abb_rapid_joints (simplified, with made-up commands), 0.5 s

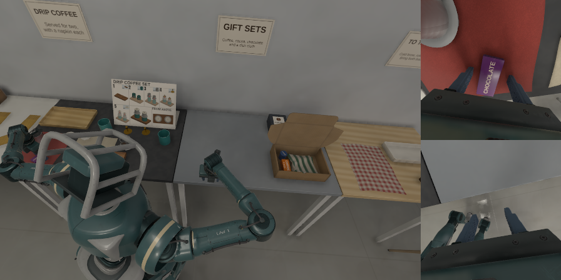R joints 104 49 -100 118 -89 77 -141, 430 -159 144, 18 11 -98, 50 -86 0, 59. L joints 110 119 -109 56 84 -83 -55, 55 779 15, 0 0 -100, 10 -99 0, 75. Torso joints 337. Base. Camera -59 -419 1058, 58 33 -75, 55 -83 5
T_ROB_R: MoveAbsJ [104.4,49.3,-99.9,118.1,-88.6,76.9,-141.3], v10, fine, tool0;
T_ROB_R: g_MoveTo 58.8;
T_ROB_L: MoveAbsJ [109.5,118.7,-109.4,55.7,83.9,-83.0,-55.1], v10, fine, tool0;
T_ROB_L: g_MoveTo 75.2;
Set_torso [336.7];
Set_base [0.0,0.0,0.0];

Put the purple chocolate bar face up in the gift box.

T_ROB_L: MoveAbsJ [109.6,118.5,-109.5,55.3,83.9,-83.0,-55.2], v10, fine, tool0;
T_ROB_L: g_MoveTo 67.8;
Set_base [0.0,-0.1,0.0];
